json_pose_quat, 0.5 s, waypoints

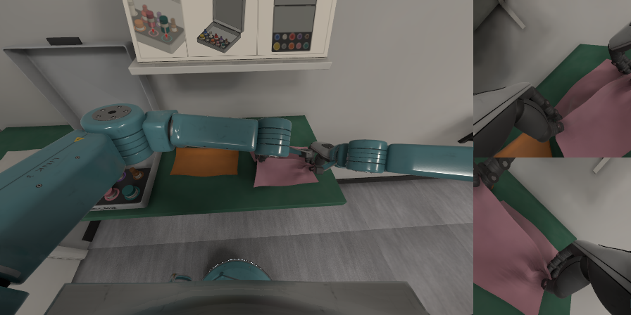R 486 -267 16, 0 0 -100, 100 4 0, 12, tips 15 34 123, 21 60 125, 4 62 125. L 489 -80 72, 0 0 -100, -100 -4 0, 0, tips 16 -31 124, 22 -44 123, 5 -42 123. Base. Camera 176 0 490, 59 0 -81, 0 -100 0
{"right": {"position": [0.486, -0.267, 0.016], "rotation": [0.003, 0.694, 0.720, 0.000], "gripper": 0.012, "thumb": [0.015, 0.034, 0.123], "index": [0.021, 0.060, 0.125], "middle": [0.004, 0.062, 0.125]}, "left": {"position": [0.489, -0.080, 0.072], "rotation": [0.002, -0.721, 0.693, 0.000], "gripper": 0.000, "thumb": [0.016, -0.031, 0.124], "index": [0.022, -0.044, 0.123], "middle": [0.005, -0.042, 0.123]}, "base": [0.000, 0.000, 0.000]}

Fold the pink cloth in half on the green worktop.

{"right": {"gripper": 0.000, "thumb": [0.017, 0.056, 0.117], "index": [0.020, 0.043, 0.120], "middle": [0.005, 0.052, 0.122]}, "left": {"thumb": [0.018, -0.051, 0.117], "index": [0.019, -0.033, 0.118], "middle": [0.005, -0.040, 0.122]}}
